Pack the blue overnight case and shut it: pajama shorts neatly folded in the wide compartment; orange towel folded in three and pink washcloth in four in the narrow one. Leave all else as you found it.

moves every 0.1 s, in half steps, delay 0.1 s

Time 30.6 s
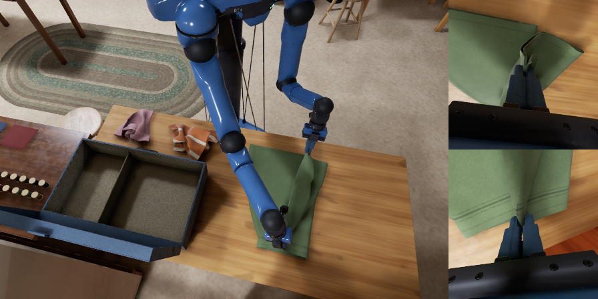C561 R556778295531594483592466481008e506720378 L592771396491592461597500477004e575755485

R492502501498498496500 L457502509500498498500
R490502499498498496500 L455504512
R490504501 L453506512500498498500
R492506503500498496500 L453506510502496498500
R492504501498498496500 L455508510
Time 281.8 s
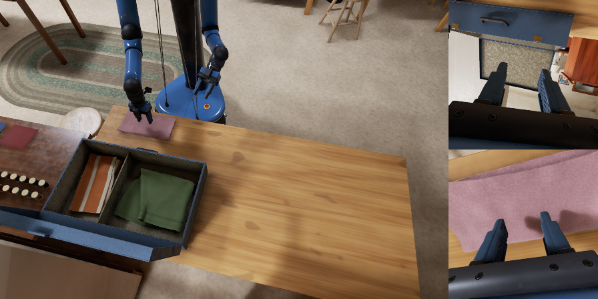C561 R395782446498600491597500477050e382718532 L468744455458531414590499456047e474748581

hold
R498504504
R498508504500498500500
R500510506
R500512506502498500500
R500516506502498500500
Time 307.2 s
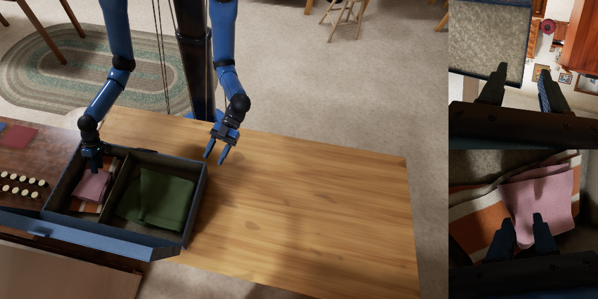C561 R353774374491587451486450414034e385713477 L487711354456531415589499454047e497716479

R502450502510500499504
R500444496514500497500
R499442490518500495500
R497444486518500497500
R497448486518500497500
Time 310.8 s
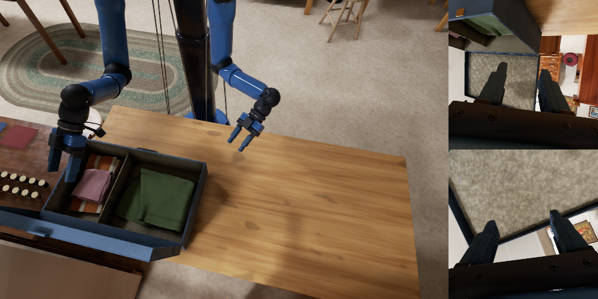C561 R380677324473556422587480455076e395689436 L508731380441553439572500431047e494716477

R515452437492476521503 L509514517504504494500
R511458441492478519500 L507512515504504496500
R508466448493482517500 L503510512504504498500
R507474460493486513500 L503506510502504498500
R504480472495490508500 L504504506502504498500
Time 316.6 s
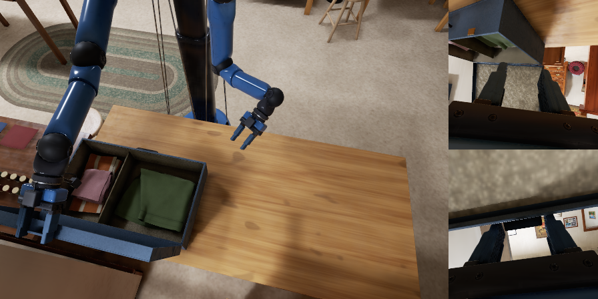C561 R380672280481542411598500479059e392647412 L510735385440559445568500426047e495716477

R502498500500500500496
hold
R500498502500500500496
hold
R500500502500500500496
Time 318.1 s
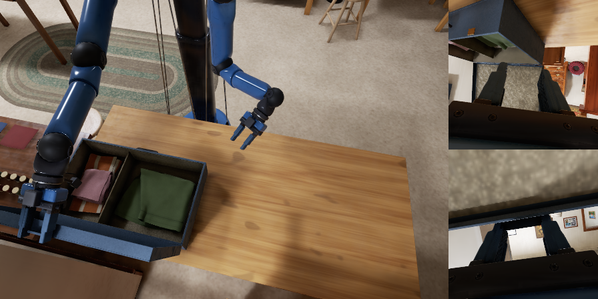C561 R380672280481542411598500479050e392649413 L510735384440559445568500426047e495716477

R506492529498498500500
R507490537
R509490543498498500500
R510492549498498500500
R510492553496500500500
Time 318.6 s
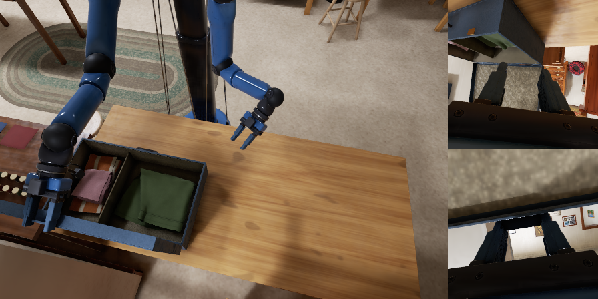C561 R382671288481541411598500479050e393665419 L510735384440559445568500426047e495716476

R509494557
R509496559498500500500
R509498559498500500500
R509500559498500500500
R509502561496500500500
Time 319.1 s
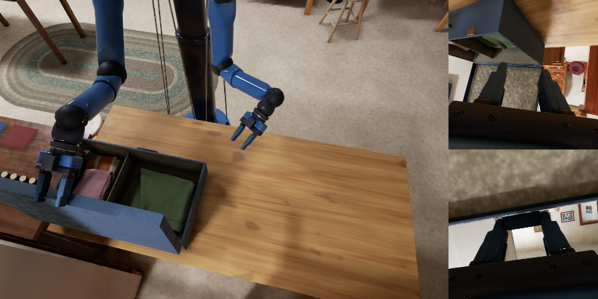C561 R385669303481537409598500480050e395682429 L511735384440559445568500426047e495716477

R509504561
R509506559498500500500
R507508557498502500500
R507510559496502500500
R507512559
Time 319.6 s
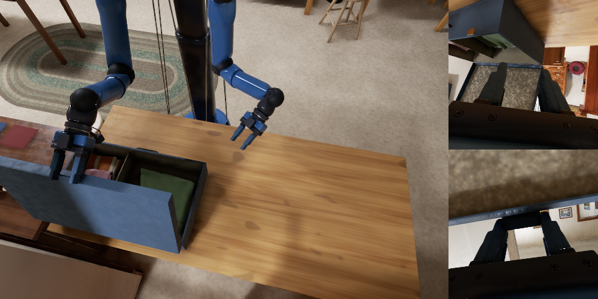C561 R388670320481534408598500480050e396694441 L511735384440559445568500426047e495716477

R506512553498500500500
R504512545
R501510536498500498500
R500508530 L498498502
R498506522
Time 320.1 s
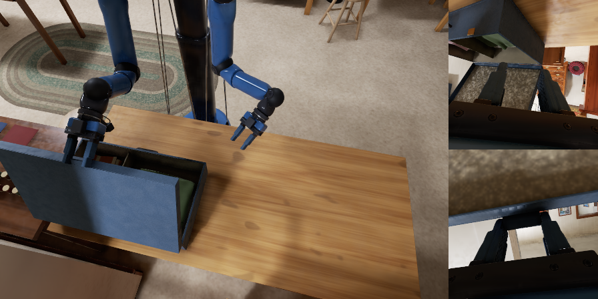C561 R391674333481531407598500480050e397702452 L511735384440559445568500426047e495716477

R497504516498502498500
R495502510
hold
hold
R494500505
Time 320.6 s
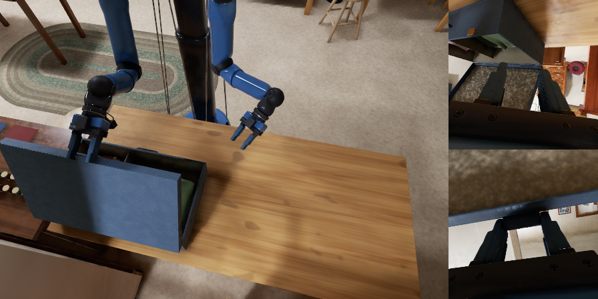C561 R392675336481530407598500480050e398704456 L511735384440559445568500426047e495716477

R495502512
R496506520500504498500
R498508528
R501512534498502500500
R501516538
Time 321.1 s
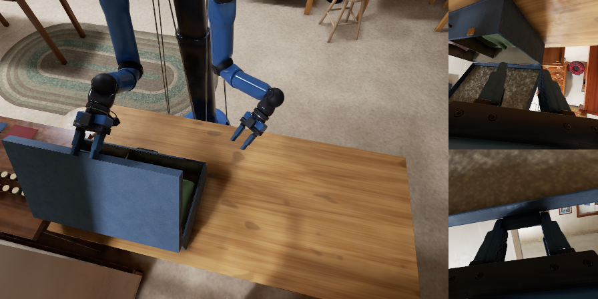C561 R393677341480530407598500479050e398706459 L511735384440559445568500426047e495716477

R502518544498500500500
R504522546498500500500
R504526548498500500500
R506530551498500500500
R506532551
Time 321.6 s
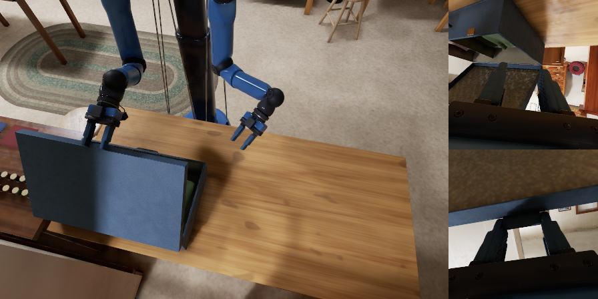C561 R396684353480527406598500479050e398712473 L511735384440559445568500426047e495716477

R506532551498500500500
R504534548496502500500
R504536546496502500500
R504538546498500500500
R504540545498500500500
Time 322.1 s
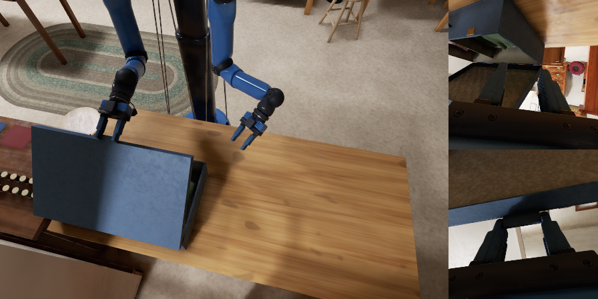C561 R399694366479524405598500479050e396716490 L511735384440559445568500426047e495716477

R504540545496500500500
R505542543
R505540541496500500500
R503540536
R503538534498500500500
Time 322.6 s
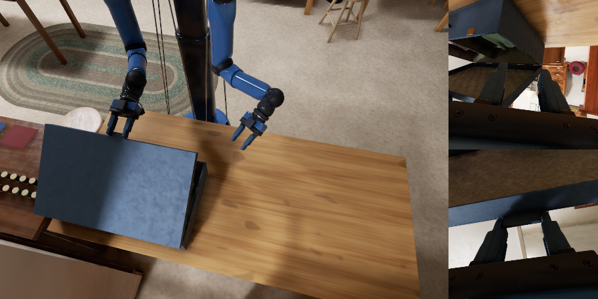C561 R401705376479520404598500479050e392716506 L511735384440559445568500426047e495716477

R504536530498500500500
R502530526498500500500
R502526522498500500500
R501518518
R499512514
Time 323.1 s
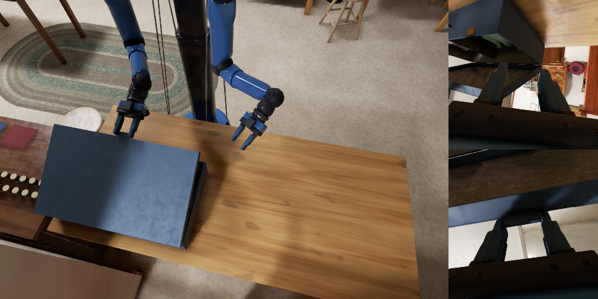C561 R402714382479518404598500479050e390715514 L510735384440559445568500426047e495716477

R499506510
hold
hold
hold
R499506508498500500500
R501514510498498500500
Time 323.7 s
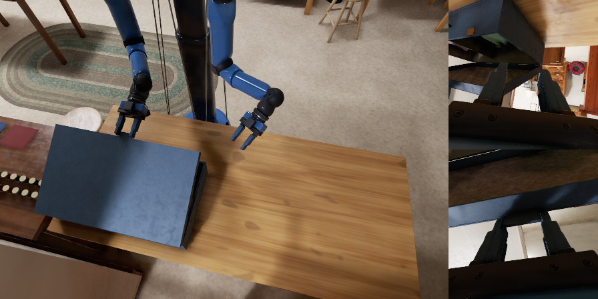C561 R402716383479518404598500479050e389715515 L510735384440559445568500426047e495716477

R501522512498498500500
R503526514
R503534518498498500500
R504538520
R504546522498498500500
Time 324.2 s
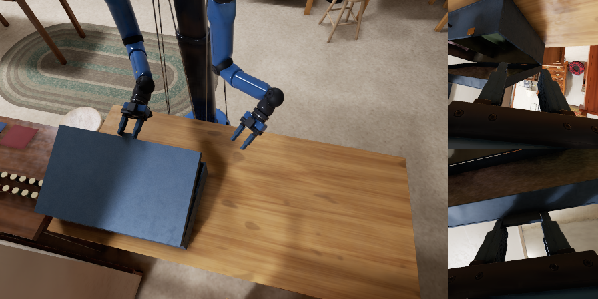C561 R403721386479516403598500479050e387714518 L510735384440559445568500426047e495716477

R504548522496498498500
R504550522
R504550520498498500500
R505550518498498500500
R505548518
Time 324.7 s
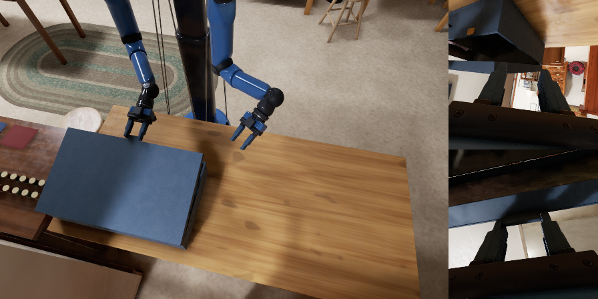C561 R404734391479512403598500479050e385714521 L510735384440559445568500426047e495716477

R503544516498498498500
R503540514
R503536512
R503534512500498500500
R503530510
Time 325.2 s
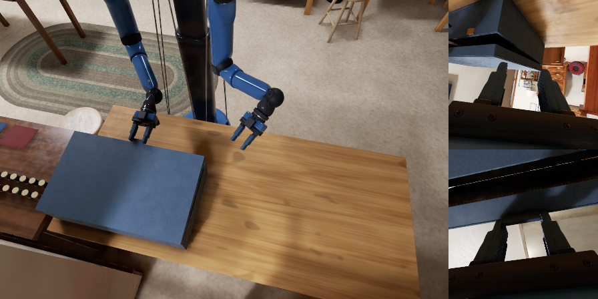C561 R404744393479510403598500479050e385714520 L510735384440559445568500426047e495716477

R503524510500498500500
R503518508
R503514508
hold
hold
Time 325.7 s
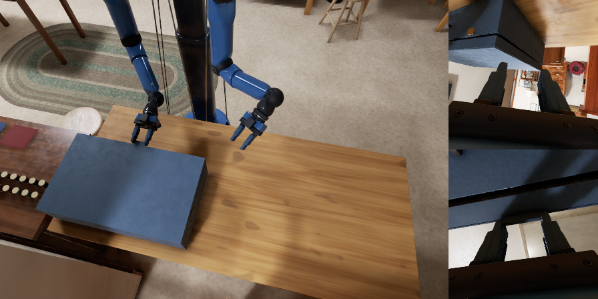C561 R405750394479509403598500479050e385714519 L510735384440559445568500426047e495716477

hold
R502504506
R502508506
R502508506
R502508506
R502510504
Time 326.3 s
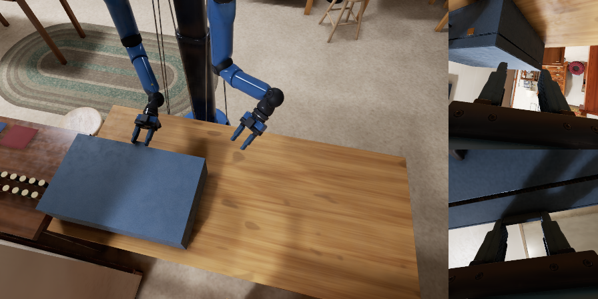C561 R405751394479509403598500479050e386714518 L510735384440559445568500426047e495716477

R502510504
R502508504
R502508504
R502512504
R502514502
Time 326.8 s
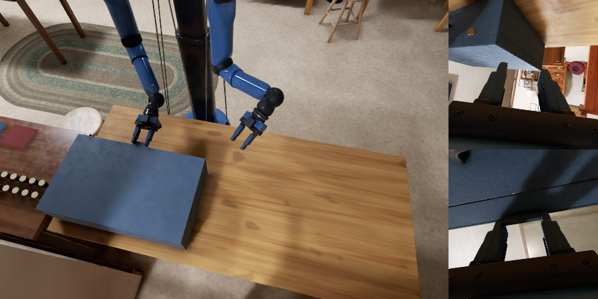C561 R405752394479509403598500479050e386714518 L510735385440559445568500426047e495716477

R500500500500500500500
R500500502
hold
hold
hold
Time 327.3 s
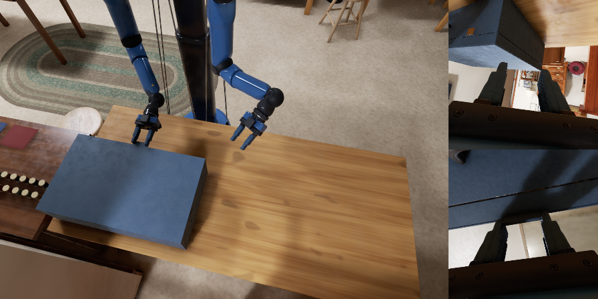C561 R405752394479508403598500479050e386714518 L510735384440559445568500426047e495716477

hold
R502502504502498498500
R502504504
hold
R502506502
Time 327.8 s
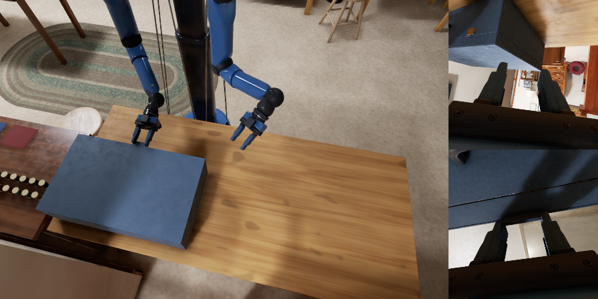C561 R405752394479509403598500479050e386714518 L510735384440559445568500426047e495716477

hold
R502508502
hold
R502510502
hold
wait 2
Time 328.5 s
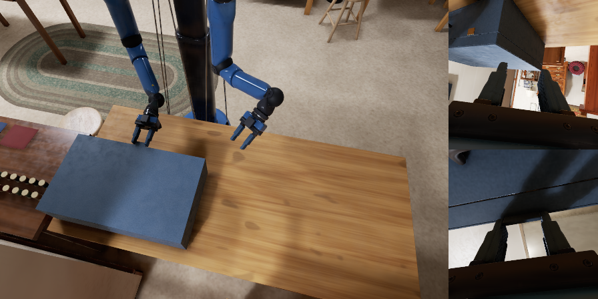C561 R405752394479508403598500479050e386714518 L510735385440559445568500426047e495716477

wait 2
R502512502504498500516 L500500500500500500506
R502512502504498500523 L500500500500500500512
R502510504
R503510508502500498531 L500498498500500500518
R505498512 L500498500
R504494522502498500511 L500500500500500500506
R507488535508498501500
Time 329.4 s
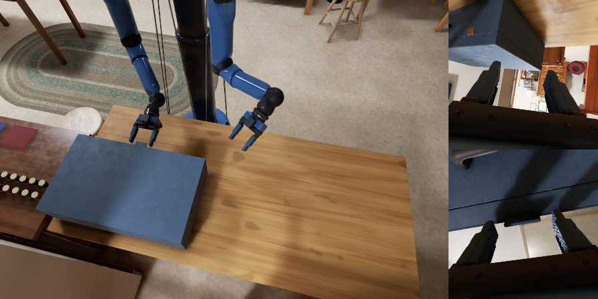C561 R405753396479509403598499479081e385714519 L510735385440559445568500426065e495716477

R506482545512498497506 L500498502500500500505
R502472550516498497500
R498464550518500497500 L500500500500500500506
R494456546516500495500
R491452539516500495500 L500500500500500500506
